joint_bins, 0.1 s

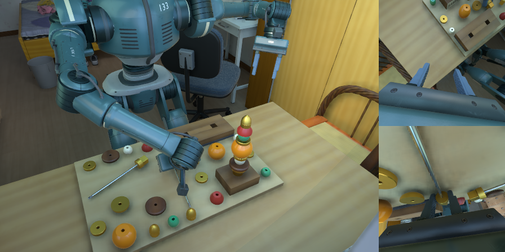R joints 81 9 -109 56 -54 95 48, 420 -53 814, -65 5 -75, -8 -100 0, 29. L joints 118 110 -107 133 -80 80 -25, 306 357 969, 27 -32 -91, -76 -65 0, 60. Torso joints 360. Base. Camera 958 -255 1404, -71 34 -62, 44 90 0

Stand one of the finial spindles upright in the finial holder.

130 129 129 130 129 129 129 43 128 128 128 128 128 128 128 138 128 128 128 128
